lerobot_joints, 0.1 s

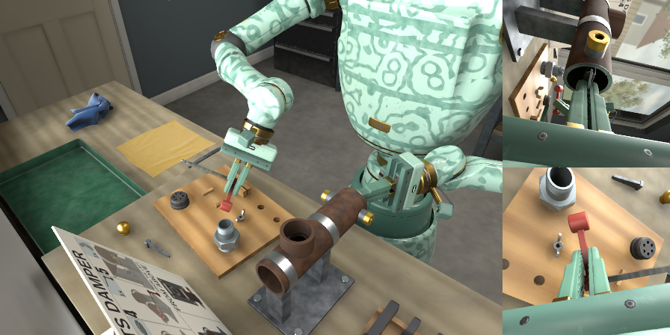R joints 70 29 -82 105 64 -101 62, 543 -104 84, 54 -4 -84, 58 -70 41, 7. L joints 14 49 -63 129 -53 -57 21, 416 129 130, 94 -34 0, 0 0 100, 1. Torso joints 319. Base. Camera 885 397 609, -49 -62 -62, -75 66 -5
{"right_j1.pos": 69.7, "right_j2.pos": 28.6, "right_j3.pos": -81.6, "right_j4.pos": 104.6, "right_j5.pos": 63.8, "right_j6.pos": -101.3, "right_j7.pos": 62.3, "right_grip.pos": 7, "left_j1.pos": 13.7, "left_j2.pos": 49.3, "left_j3.pos": -62.9, "left_j4.pos": 129.1, "left_j5.pos": -53.0, "left_j6.pos": -56.9, "left_j7.pos": 20.8, "left_grip.pos": 1, "t1.pos": 319.4, "forward.pos": 0.0, "left.pos": 0.0, "turn_left.pos": 0.0}

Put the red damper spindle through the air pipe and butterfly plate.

{"right_j1.pos": 73.5, "right_j2.pos": 30.1, "right_j3.pos": -88.0, "right_j4.pos": 110.2, "right_j5.pos": 62.4, "right_j6.pos": -101.3, "right_j7.pos": 43.8, "right_grip.pos": 0, "left_j1.pos": 15.3, "left_j2.pos": 49.0, "left_j3.pos": -62.3, "left_j4.pos": 127.8, "left_j5.pos": -51.5, "left_j6.pos": -55.6, "left_j7.pos": 20.4, "left_grip.pos": 0, "t1.pos": 319.3, "forward.pos": 0.0, "left.pos": 0.0, "turn_left.pos": 0.0}
